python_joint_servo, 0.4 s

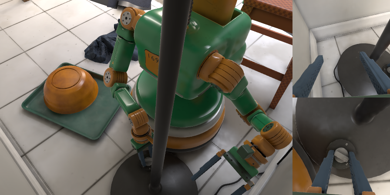R joints 33 0 -73 88 33 -82 173, 268 91 53, 4 26 -97, 99 -14 1, 31. L joints -31 19 72 138 84 -88 152, 283 323 265, 79 -19 -59, -22 -98 2, 80. Torso joints 89. Camera 526 332 898, -44 -43 -79, -71 70 1
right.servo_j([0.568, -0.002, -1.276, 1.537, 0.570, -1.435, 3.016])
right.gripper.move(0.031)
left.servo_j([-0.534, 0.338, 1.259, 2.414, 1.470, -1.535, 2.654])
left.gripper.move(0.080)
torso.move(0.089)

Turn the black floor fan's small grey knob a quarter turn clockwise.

right.servo_j([0.569, -0.008, -1.283, 1.532, 0.568, -1.442, 3.014])
right.gripper.move(0.046)
